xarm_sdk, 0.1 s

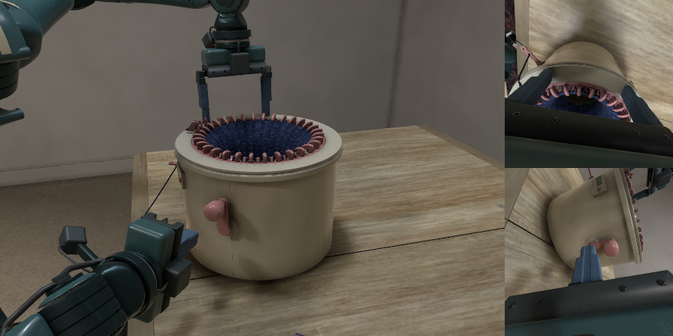R 306 305 124, -21 95 -22, 12 25 96, 0. L 199 593 213, 6 -5 -100, 62 79 0, 110. Camera 643 -69 448, -48 78 -40, 85 52 -2
right.set_servo_cartesian([305.6, 305.1, 123.9, 102.7, -9.4, -169.5])
right.set_gripper_position(0)
left.set_servo_cartesian([199.3, 593.0, 212.6, 180.0, 4.6, 141.9])
left.set_gripper_position(847)

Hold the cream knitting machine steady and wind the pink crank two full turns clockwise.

right.set_servo_cartesian([286.4, 333.1, 136.5, 100.9, -9.5, -167.7])
right.set_gripper_position(3)
left.set_servo_cartesian([199.6, 593.8, 201.7, 180.4, 4.7, 141.9])
left.set_gripper_position(850)
